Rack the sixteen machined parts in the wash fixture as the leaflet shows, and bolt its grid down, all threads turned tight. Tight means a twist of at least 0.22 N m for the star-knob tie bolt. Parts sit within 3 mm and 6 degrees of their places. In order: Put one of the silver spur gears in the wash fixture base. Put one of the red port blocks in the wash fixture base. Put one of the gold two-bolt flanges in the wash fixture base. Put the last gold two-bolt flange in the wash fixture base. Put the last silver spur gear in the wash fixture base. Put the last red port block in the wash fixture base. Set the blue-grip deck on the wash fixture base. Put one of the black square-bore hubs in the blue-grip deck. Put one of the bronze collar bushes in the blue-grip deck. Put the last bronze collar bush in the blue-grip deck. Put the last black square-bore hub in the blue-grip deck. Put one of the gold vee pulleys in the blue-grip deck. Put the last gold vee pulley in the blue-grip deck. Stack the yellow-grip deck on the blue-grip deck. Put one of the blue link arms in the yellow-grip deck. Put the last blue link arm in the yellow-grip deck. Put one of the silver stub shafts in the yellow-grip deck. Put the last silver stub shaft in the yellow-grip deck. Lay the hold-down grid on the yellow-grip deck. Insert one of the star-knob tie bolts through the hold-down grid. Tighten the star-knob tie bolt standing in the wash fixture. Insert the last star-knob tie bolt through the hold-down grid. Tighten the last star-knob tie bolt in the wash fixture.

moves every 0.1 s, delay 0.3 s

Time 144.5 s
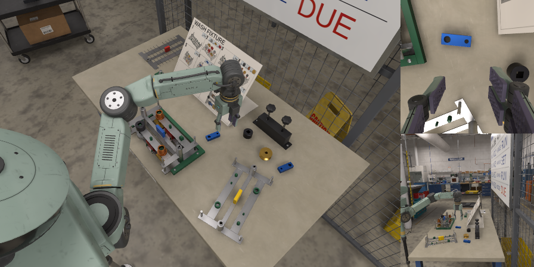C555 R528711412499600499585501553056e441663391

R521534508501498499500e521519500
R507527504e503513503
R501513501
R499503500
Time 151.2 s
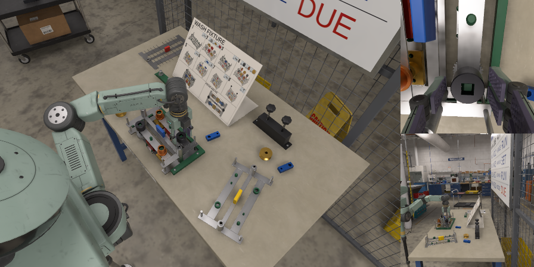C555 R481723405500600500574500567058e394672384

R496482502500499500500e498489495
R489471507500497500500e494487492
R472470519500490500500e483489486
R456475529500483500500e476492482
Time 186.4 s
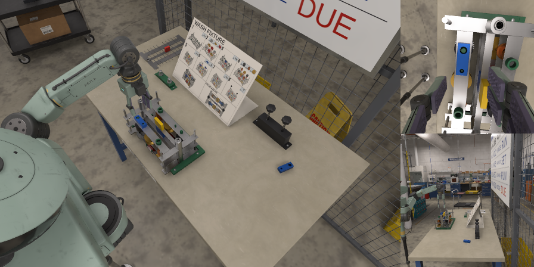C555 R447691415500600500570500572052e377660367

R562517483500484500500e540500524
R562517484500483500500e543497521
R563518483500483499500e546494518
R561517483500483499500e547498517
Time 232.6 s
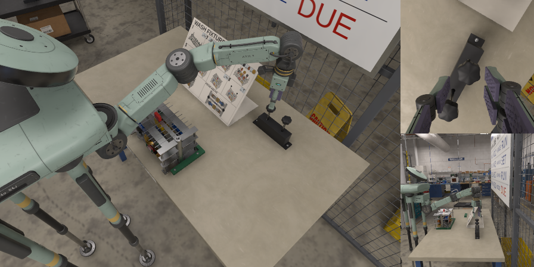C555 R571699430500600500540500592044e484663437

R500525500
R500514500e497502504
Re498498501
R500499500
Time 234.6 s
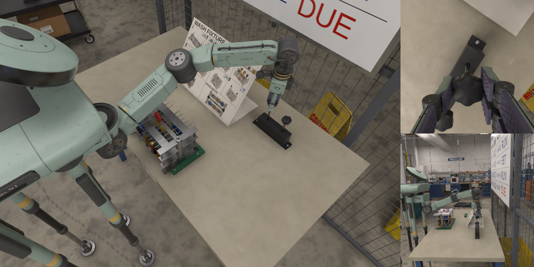C555 R570701430500600500534500594034e483665439

R448478477500474500500e459478524
R445482475499469501500e461483522
R444482474499465502500e464489520
R444482474498464502500e470495517
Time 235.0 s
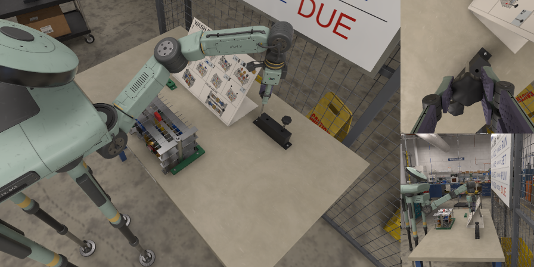C555 R557686424501600501513499599033e475655441

R444482474499462501500e468491513
R443483474499461501500e469492510
R444483474499461501500e475497509
R444483475499461501500e475494507
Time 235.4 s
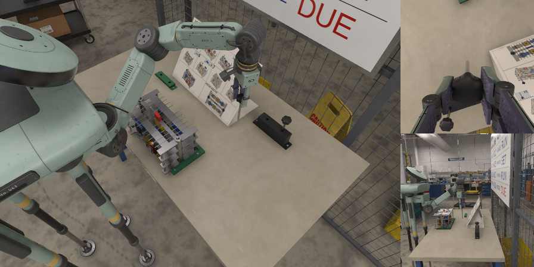C555 R533678413501600500462500592033e459649450

R444483475499463502500e476493505
R443484474499465502500e480496504
R445488474499468501500e480496503
R447494475499472501500e480496503
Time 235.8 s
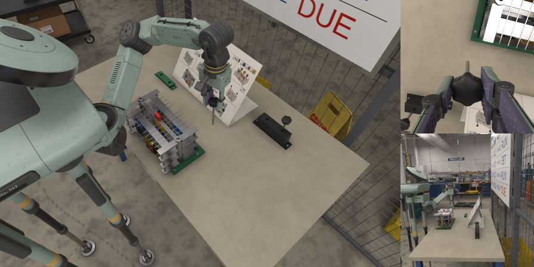C555 R508670401501600501417501556033e446646454

R458503481499480501500e482497502
R473510488499487501500
R487509494499493501500
hold
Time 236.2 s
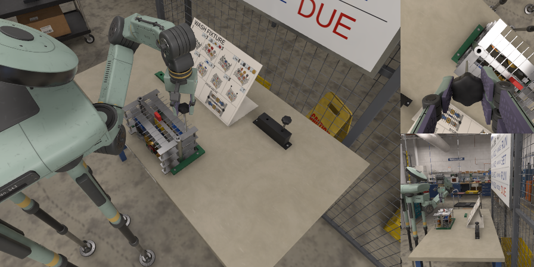C555 R485666390501600501401501515033e436644456

hold
hold
R501501500
R501503499
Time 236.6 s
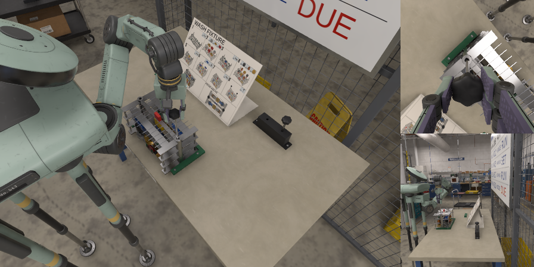C555 R480669388500600500400500506033e431643456

R501505498
R500505499
R500505500
R500506500
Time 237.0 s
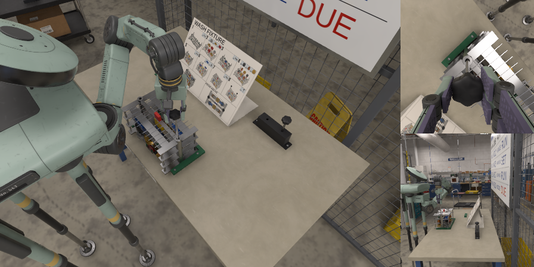C555 R480670388500600500400500506033e432643456

R500506500
R500505500
R500504500
hold
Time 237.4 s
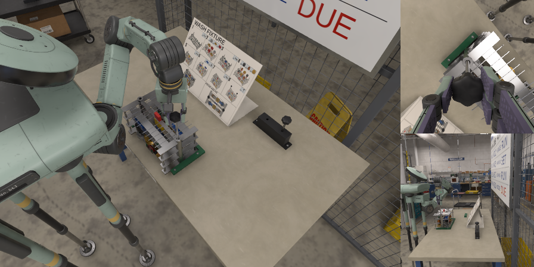C555 R480673388500600500400500506033e432644457

hold
hold
R500506499
R500513499
R500519500
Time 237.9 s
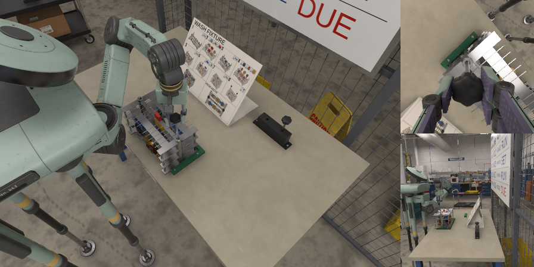C555 R480674388500600500400500506033e432645457

R500523500
R500526500
R500526500
R500523500
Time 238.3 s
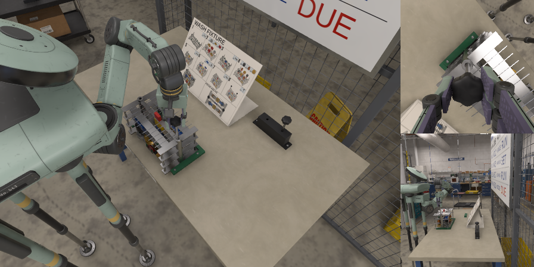C555 R480679388500600500400500506033e431646458

R500521500
R500517500
R500513499
R500509499
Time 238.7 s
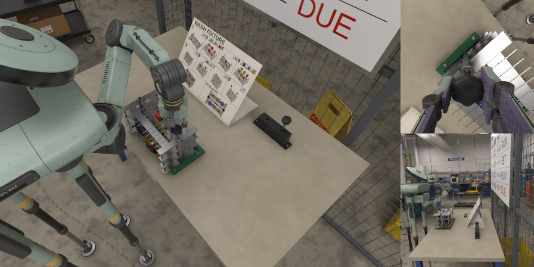C555 R480690388500600500400500506033e431650461

R500507499499504500500
R500504499499523500500
R500501498500543500500
R500500498500552500500
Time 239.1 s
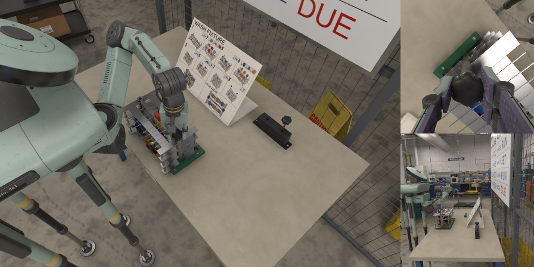C555 R480697388500600500400500506033e431652462

R500501498500556500500e526526504
R501501498500555500500e510509501
R501501498500554500500e502501500
R501501498500554500500e500499499
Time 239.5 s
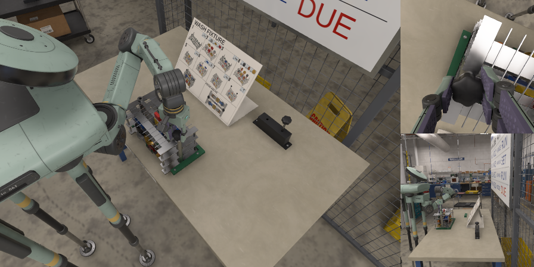C555 R480698388500600500418500557034e441663465

R501501498500555500500e500499499
R501501498500555500500e500498499
R501501498500555500500e500498499
R501501498500555500500e500498499
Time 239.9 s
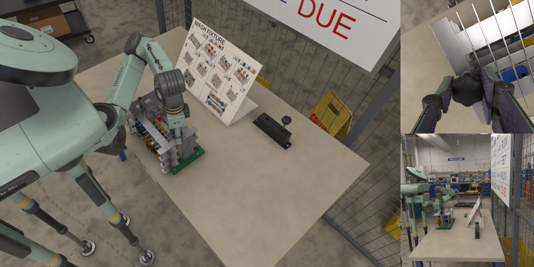C555 R480698388500600500485500599034e443666466

R501501498500555500500e500498499
R501501497500554500500e500498500
R501501497499554500500e501499499
R501501497499555500500e504503500
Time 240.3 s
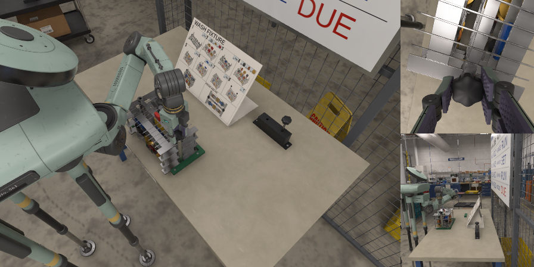C555 R480698388500600500563500578034e443665466

R501501497499556500500e504504500
R501501497499555500500e502502500
R500501497499554500500e500500500
R500501497499554500500e500499499
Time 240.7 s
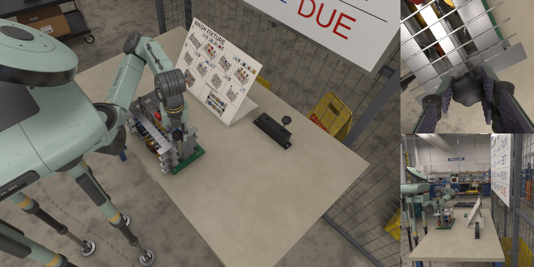C555 R480698389500600501600500507034e443665465

R500501497499555500500e500499499
R500501497499555500500e500499499
R500501497500555500500e501499499
R500501497500555500500e500499499
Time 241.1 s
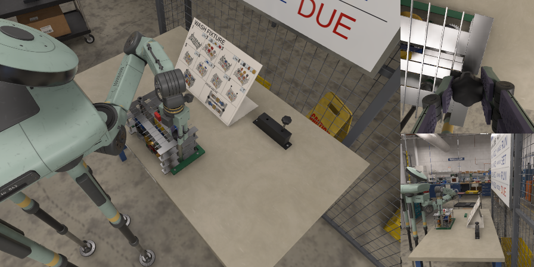C555 R480698389500600500573500432034e443665466

R500501497500556500500e500498499
R500501498500554500500e509507499
R500501498500551500500e516514499
R500501498500532500500e511509499
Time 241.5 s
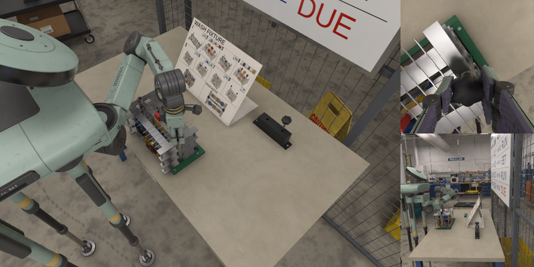C555 R480698388501600500499500400034e443665465

R500501498500512500500
hold
hold
R500500500
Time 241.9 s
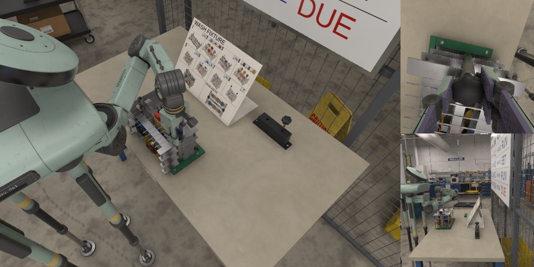C555 R480698388501600500437500423034e446669466

hold
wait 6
R500500500500500500514
hold
hold
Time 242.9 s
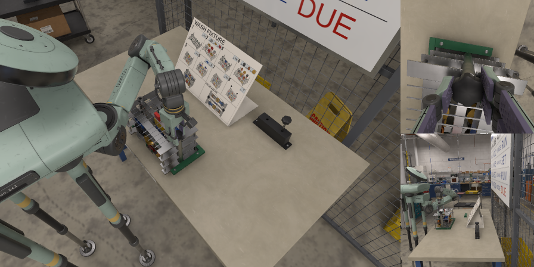C555 R480698388500600500435500424034e446669466

hold
R500500500500495500500
R500500499500474500500e483482499
R499501499500453500500e469467496
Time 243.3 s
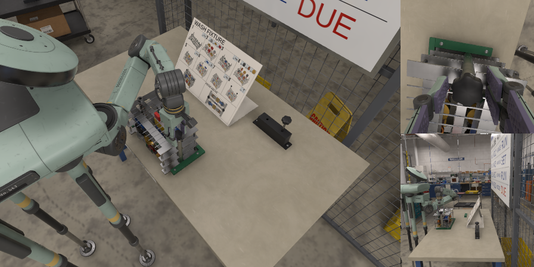C555 R480698388500600500435500424048e446669466

R499500499500445500500e465462492
R500500500499444500500e478477493
R500500500499443500500e494496499
R500500500500444500500e500500500
